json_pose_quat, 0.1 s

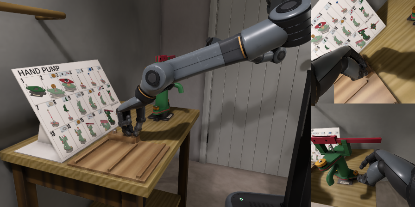R 487 -101 172, 24 59 -77, 93 -38 0, 10, tips 17 28 123, 25 65 125, 6 44 75, -13 40 67. L 640 316 37, -1 1 -100, -92 39 1, 4, tips 17 -35 123, 24 -57 124, 6 -54 124, -13 -40 60. Base. Camera 472 1016 326, 13 -96 -26, -99 -14 1
{"right": {"position": [0.487, -0.101, 0.172], "rotation": [0.191, -0.781, -0.523, -0.281], "gripper": 0.010, "thumb": [0.017, 0.028, 0.123], "index": [0.025, 0.065, 0.125], "middle": [0.006, 0.044, 0.075], "ring": [-0.013, 0.040, 0.067]}, "left": {"position": [0.640, 0.316, 0.037], "rotation": [0.001, 0.553, -0.833, -0.005], "gripper": 0.004, "thumb": [0.017, -0.035, 0.123], "index": [0.024, -0.057, 0.124], "middle": [0.006, -0.054, 0.124], "ring": [-0.013, -0.040, 0.060]}, "base": [0.000, 0.000, 0.000]}

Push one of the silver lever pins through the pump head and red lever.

{"right": {"position": [0.488, -0.100, 0.171], "thumb": [0.017, 0.027, 0.123], "middle": [0.006, 0.043, 0.074]}, "left": {"position": [0.640, 0.316, 0.047], "gripper": 0.000, "thumb": [0.019, -0.055, 0.116], "index": [0.023, -0.046, 0.121], "middle": [0.006, -0.046, 0.120], "ring": [-0.013, -0.040, 0.058]}}
